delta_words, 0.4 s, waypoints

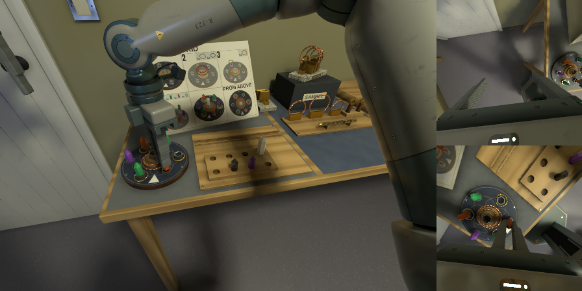R -140 311 338, 0 100 0, 67 0 -74, 15. L -518 155 398, 0 100 0, 98 0 21, 128. Base. Head -12 38. Camera 369, 0 62 79, 100 0 0

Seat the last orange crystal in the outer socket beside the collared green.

R down 16 near 1 close 15 L right 0 tipaway 0 B500500500
